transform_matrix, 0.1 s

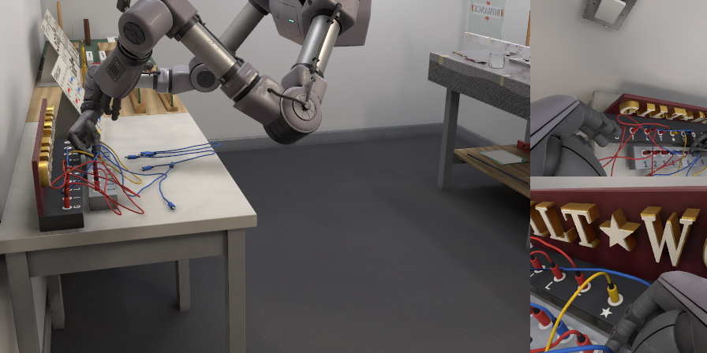R 572 -226 71, -35 59 -73, 93 29 -21, 0, tips 16 37 124, 21 51 124, 5 45 63, -12 43 56, -28 40 51. L 499 250 369, -33 -83 -46, -84 3 55, 96, tips 15 12 123, 26 -105 124, 5 -106 125, -16 -106 122, -40 -102 103. Base. Camera 580 1626 648, -25 -91 -34, -96 26 0
right matrix: -0.083 0.934 -0.348 0.572 0.755 0.286 0.589 -0.226 0.650 -0.214 -0.729 0.071; gripper: 0.000; thumb: 0.016 0.037 0.124; index: 0.021 0.051 0.124; middle: 0.005 0.045 0.063; ring: -0.012 0.043 0.056; little: -0.028 0.040 0.051
left matrix: 0.441 -0.836 -0.325 0.499 -0.562 0.025 -0.827 0.250 0.700 0.547 -0.459 0.369; gripper: 0.096; thumb: 0.015 0.012 0.123; index: 0.026 -0.105 0.124; middle: 0.005 -0.106 0.125; ring: -0.016 -0.106 0.122; little: -0.040 -0.102 0.103
base: 0.000 0.000 0.000

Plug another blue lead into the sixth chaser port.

right matrix: -0.074 0.932 -0.355 0.566 0.760 0.283 0.585 -0.226 0.646 -0.227 -0.729 0.061; thumb: 0.016 0.047 0.121; index: 0.020 0.046 0.122; ring: -0.012 0.042 0.056
left matrix: 0.442 -0.836 -0.326 0.498 -0.562 0.025 -0.827 0.250 0.699 0.549 -0.458 0.368
